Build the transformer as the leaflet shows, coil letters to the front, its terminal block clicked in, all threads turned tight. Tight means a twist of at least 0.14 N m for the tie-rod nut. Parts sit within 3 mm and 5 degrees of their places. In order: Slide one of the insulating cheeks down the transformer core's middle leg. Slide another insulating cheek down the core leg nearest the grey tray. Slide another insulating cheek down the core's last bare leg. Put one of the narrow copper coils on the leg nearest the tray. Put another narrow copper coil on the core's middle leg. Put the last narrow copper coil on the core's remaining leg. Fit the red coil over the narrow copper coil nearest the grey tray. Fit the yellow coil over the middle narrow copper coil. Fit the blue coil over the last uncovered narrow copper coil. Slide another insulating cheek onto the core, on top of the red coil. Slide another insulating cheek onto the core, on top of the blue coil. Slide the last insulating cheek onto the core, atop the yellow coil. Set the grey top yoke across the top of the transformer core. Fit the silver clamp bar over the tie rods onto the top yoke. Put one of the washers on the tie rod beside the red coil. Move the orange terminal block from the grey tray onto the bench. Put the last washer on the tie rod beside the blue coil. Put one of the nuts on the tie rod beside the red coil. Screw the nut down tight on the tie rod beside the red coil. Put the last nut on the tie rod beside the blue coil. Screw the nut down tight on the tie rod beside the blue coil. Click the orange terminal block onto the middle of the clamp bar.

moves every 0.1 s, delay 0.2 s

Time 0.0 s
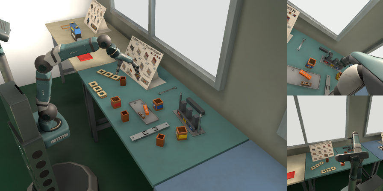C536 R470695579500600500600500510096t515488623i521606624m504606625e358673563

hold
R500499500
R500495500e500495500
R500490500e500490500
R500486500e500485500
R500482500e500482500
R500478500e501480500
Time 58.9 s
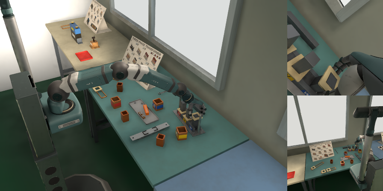C536 R575756552508598481593500537054t515512624i524581625m507581626e464669539

R500517500
R500522500
R500523500
R500523500500500499500
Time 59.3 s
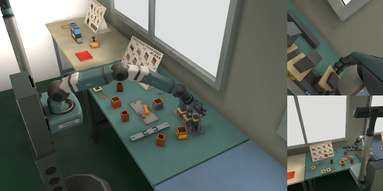C536 R575761552508598481593500537054t515512624i524581625m507581626e465673539

R500523500
R499519500
R500514500
R500507500
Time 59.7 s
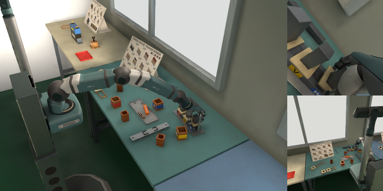C536 R575770552508598481593499537054t515512624i524581625m507581626e466678539

R500502500
hold
hold
Rt500505500i500497500m500498499
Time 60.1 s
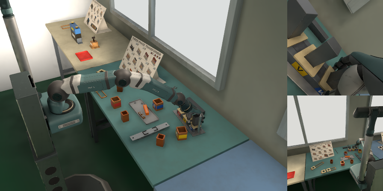C536 R575773552509598481593499537055t515511624i524581626m507581626e467681539

Rt500502500i500499500m500499500
Rt500499500i500501500m500501500
Rt500497500i500503500m500503500
Rt500495500i500505500m500505500
Rt500494500i500506500m500507500
Rt500497500m500504500
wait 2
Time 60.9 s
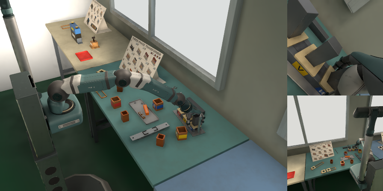C536 R574774552509598481593499537066t515506624i524587626m507587626e467681539

hold
R500485500
R500470500
R500462500
R499461500
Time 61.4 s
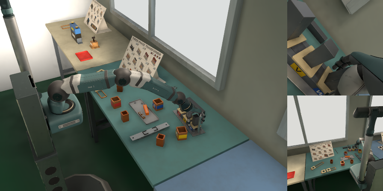C536 R575769552509598481593499537067t515506624i524588626m507588626e466679539

R500465500
R500472500
R500484500
hold
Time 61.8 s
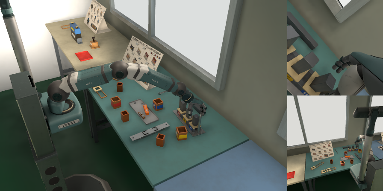C536 R574752552509598481593499537067t515506624i524588626m507588626e463667539

hold
hold
Ri499501500m500499499
Rt501496501i498505501m499488496
Rt501489501i495512500m498466480
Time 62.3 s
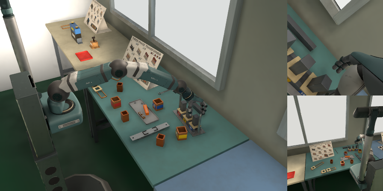C536 R574751552509598481593499537067t515506624i524588626m507588625e463666539

Rt500485499i493515498m499460462
Rt500487498i494511498m501471459
Ri496506498
hold
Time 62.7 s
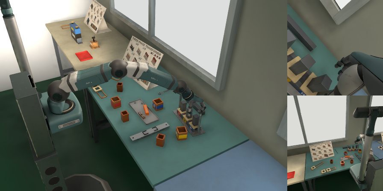C536 R574751552509598481593499537067t515493625i518602625m505549597e463666539

Rm500499494
Rm500500495
R495495496501501500500t500511501i500487501
R486486491502504500500
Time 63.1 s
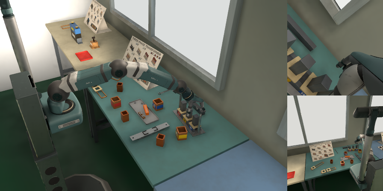C536 R574751552509598481593499537070t515488623i515604624m506543577e463666539

R473482483505509501500t500514501i500488500
R460486476508514502500t500512500i500490499
R453496471511518502500t500511500i500496500
R451507469512520501500t500505500i500495500
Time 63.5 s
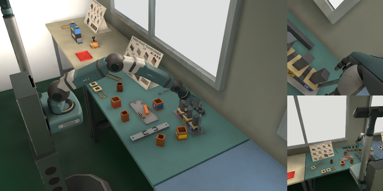C536 R566746547507599485596498528050t515501625i515589625m506544574e459656537

R451515468512521501500t500501500
R451518468512521502500t500503500i500493500m500500498
R452519469511520502500t500502500i500499500m500499500
R455518471510519501500t500503500i500496500m500500499
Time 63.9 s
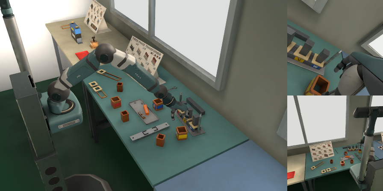C536 R542750533504600504600497494039t515509625i515582625m506544574e447638529

R459517473508517500500t500501500i500502500m500500501
R466517477506513500500
R473516482504509501500
R481515487502505501500
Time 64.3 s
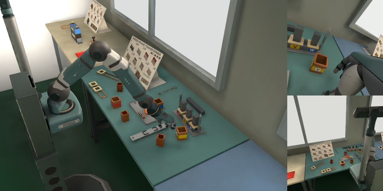C536 R526757523506599515596499471036t515511624i515581625m506543574e444635525

R488512492
R494506496
R499501498500500500500
hold
